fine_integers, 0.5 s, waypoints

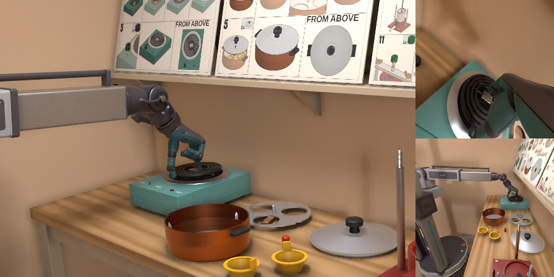R 392 -762 86, -4 3 -100, 35 -93 -5, 45, tips 14 2 122, 14 91 122, 7 32 70, -8 28 64, -17 31 56. Base. Camera -1129 -259 520, 91 -34 -22, -36 -93 -8
39164,-76213,8643,-30513,-5560,558,4509,1439,155,12243,1355,9094,12167,714,3236,6974,-810,2833,6416,-1718,3118,5644,0,0,0

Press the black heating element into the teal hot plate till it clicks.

39089,-76166,8047,-29855,-5407,736,3053,1612,2724,12113,1628,7044,12326,714,3243,6974,-829,2842,6254,-1671,3124,5733,6,8,-1
